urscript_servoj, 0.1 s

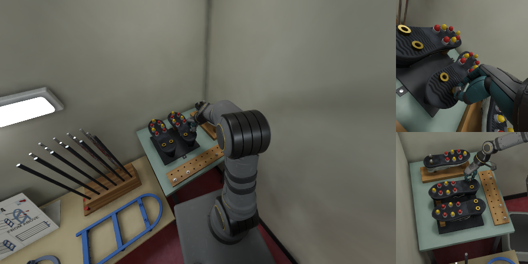R joints 0 13 -8 115 47 27 -67, 507 5 936, -1 0 -100, 92 38 -1, 4, tips 10 29 104, 13 52 105, 5 38 53. Torso joints 520. Base. Camera 14 134 1490, 63 -21 -75, -32 -95 0
servoj([0.0043, 0.2321, -0.1419, 2.0003, 0.8153, 0.4753, -1.1769])
rq_move(243)
set_thumb([0.010, 0.029, 0.104])
set_index([0.013, 0.052, 0.105])
set_middle([0.005, 0.038, 0.053])
set_torso([0.520])
set_base([0.000, 0.000, 0.0000])

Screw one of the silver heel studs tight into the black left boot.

servoj([-0.3481, 0.1885, -0.3981, 2.0770, 0.3790, 0.2595, -0.3707])
rq_move(255)
set_thumb([0.018, 0.064, 0.084])
set_index([0.020, 0.020, 0.086])
set_middle([0.005, 0.037, 0.053])
set_base([0.000, 0.000, -0.0001])
